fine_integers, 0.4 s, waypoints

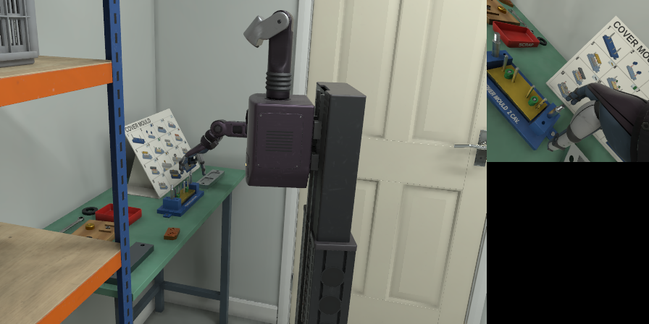R 326 -507 93, 1 3 -100, 100 -8 1, 72, tips 13 -2 105, 20 82 105, 5 84 105, -8 34 54, -18 33 49. Base. Camera 123 1183 663, 1 -96 -30, -100 -2 4
32643,-50677,9346,-22991,-21162,-483,7242,1282,-208,10532,2011,8225,10549,532,8364,10518,-793,3391,5436,-1785,3293,4935,0,0,0

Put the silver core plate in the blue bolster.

29664,-60427,7060,-24319,-19783,-126,6782,1277,-186,10523,1979,8043,10503,530,8027,10518,-793,3380,5435,-1762,3289,4945,18,-7,-2
